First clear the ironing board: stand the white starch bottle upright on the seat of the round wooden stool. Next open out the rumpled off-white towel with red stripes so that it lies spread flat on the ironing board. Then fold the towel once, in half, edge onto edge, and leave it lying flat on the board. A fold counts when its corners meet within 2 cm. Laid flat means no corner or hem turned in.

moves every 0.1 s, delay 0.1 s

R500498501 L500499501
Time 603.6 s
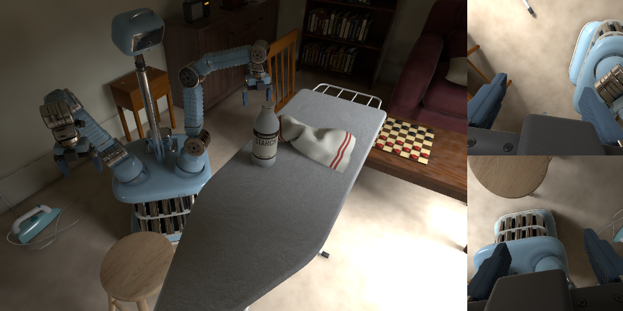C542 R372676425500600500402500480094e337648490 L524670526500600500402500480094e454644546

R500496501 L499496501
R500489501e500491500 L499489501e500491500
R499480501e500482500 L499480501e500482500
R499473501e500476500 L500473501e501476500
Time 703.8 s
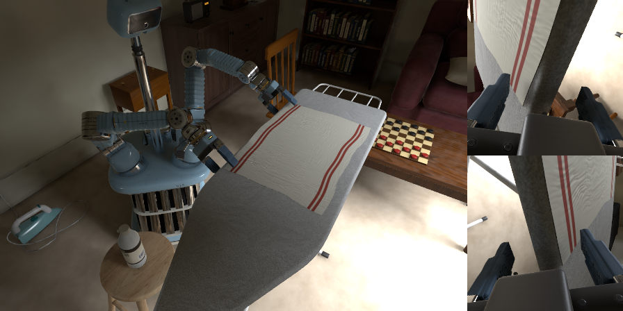C542 R495671420568557454548418469086e377651458 L557671514574557465448582524086e451642585

R491505504 L492503507
R489502506 L489502510
R487502507 L488502511
R486502507 L487502511
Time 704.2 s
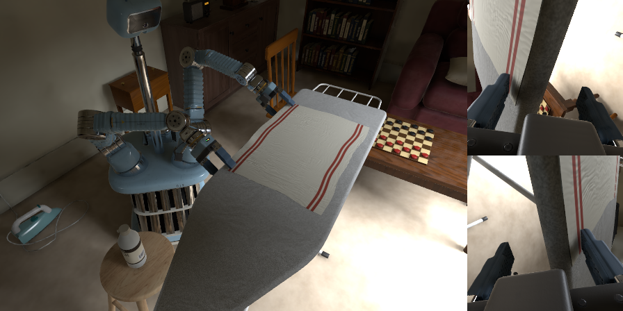C542 R492672422569556454547417469088e373649459 L554672516575556465449583524087e448644587

R486502507 L487502512
R486502507 L487502512
R487499506 L488499511
R489494505 L489495509
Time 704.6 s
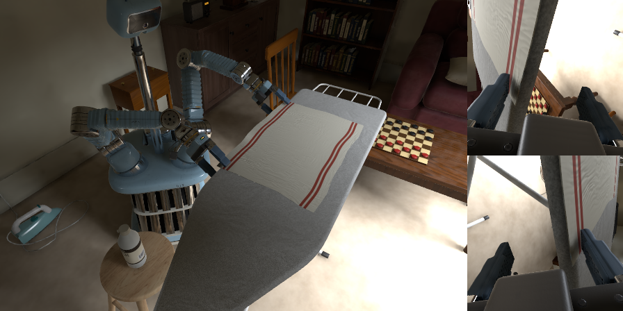C542 R487672424569556454547417469087e368647460 L550672520575556465449583523087e444647591

R492487504 L492488506
R495481503 L495482503
R498484502 L498485502
R499492501 L499493501
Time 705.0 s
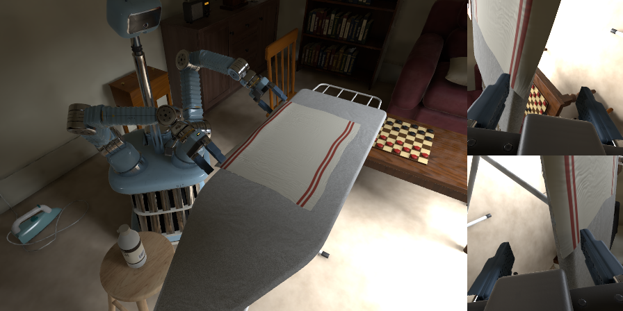C542 R485667425568557454548418469086e367646461 L548667521574557465448582524086e444648592

hold
hold
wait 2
R500497500498501497460 L500498500499500497460
R501497499496501494460 L502497499497500494460
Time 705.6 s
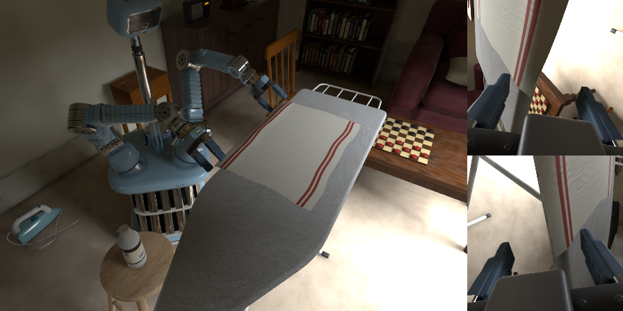C542 R485667425568557454548418469086e367645462 L548667521574557465448582524086e443648592

R502496498493500490460 L504496499495499490460
R503495497491500488469e489495504 L505495499494499487462
R503495497490500486500e490495505 L505495498493500485500
R503495498490500485500e492496504 L506494498492500484500
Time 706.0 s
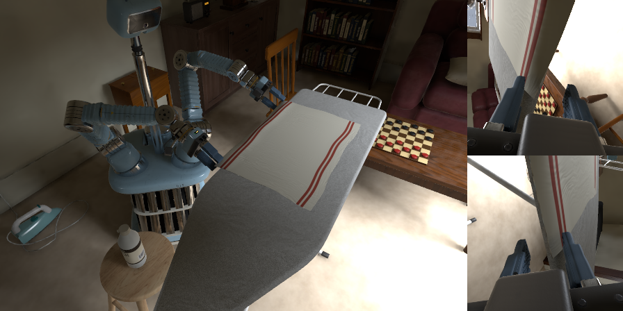C542 R487666424575543449536410476034e363643463 L550666521582544463460590518036e437648590

R503496499490499485500 L505495498492500485500
R503495498491499487500 L504495498493501486500
R504494498493500490500 L504494497495501489500e475470432
R504492497496500494500 L504493497496501492500e488477443
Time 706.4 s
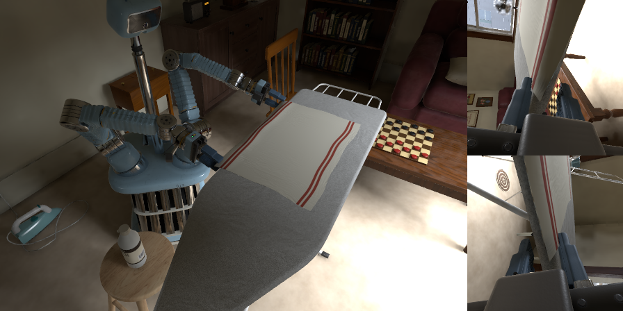C542 R488665423581522446518402488034e361644462 L552665520588524459478597510034e426637569

R503493499498500497500 L503493499497500495500e497489469
L501496500
hold
hold
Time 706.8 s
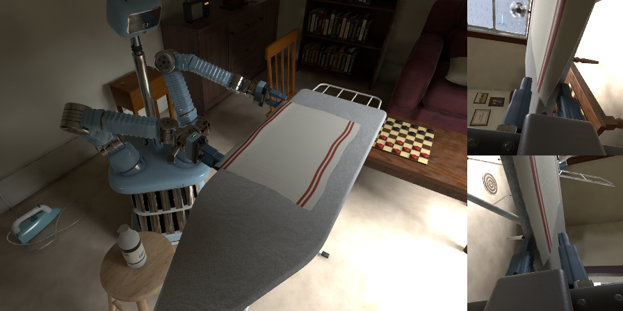C542 R489663422582517445514402490034e362645461 L553664519589518459484598507034e425635561

hold
R499498500500500500466 L499498501500500500466
hold
hold
R499499501
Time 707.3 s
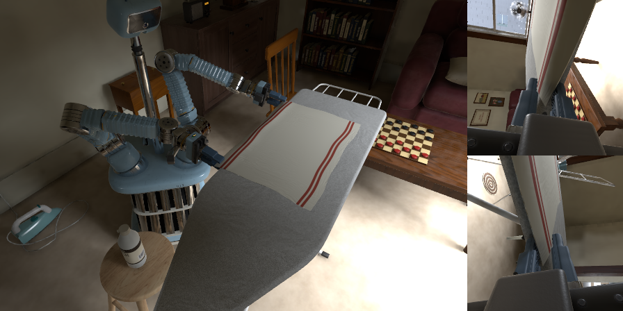C542 R489663422582517445514401491002e362645461 L554663519589517458485599507002e425635561

hold
L499502501
hold
hold
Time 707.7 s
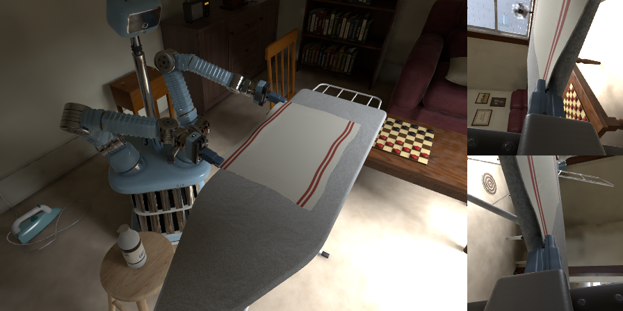C542 R489663422582517445514401491002e362645461 L554663519589516458485599507002e425634561

hold
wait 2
R498486502 L497489501
R497472503 L496474502
R495456506 L494457504e517532573
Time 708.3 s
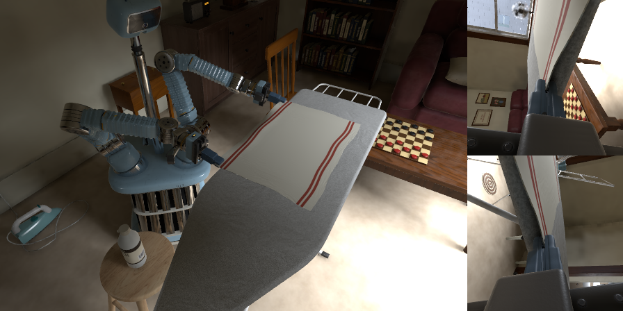C542 R489660422582517445514402490002e362643463 L553661519589517459484598507002e425638569

R495450505 L494449505e526532568
R495443505 L493444504
R494441504 L492442504
R493440505499500499500 L491441505500500499500
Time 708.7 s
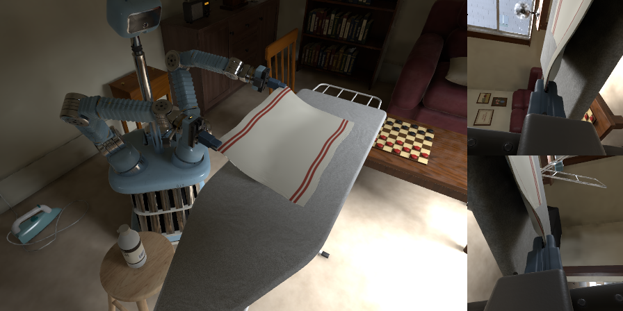C542 R488641424582518445515402490002e361639470 L551641520589518458484598507002e435648590

R492440507499500498500 L490440505499500498500
R489440508498500497500 L489440507498500497500
R486440510497500496500e503498505 L486439508498500495500
R483441511495500494500 L484441511497500493500
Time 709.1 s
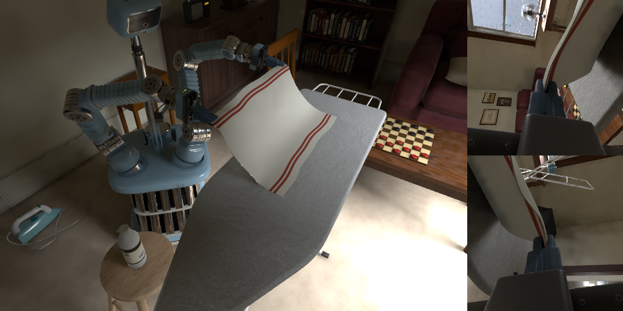C542 R484618426582515445512401492002e363637472 L547619522589515458486599506002e442648592

R482441512495500493500 L482441512496499492500
R481441513494500492500 L481441513495500492500
R481441514495500492500 L480441513496500491500
R481443513495501492500 L481443514496500491500
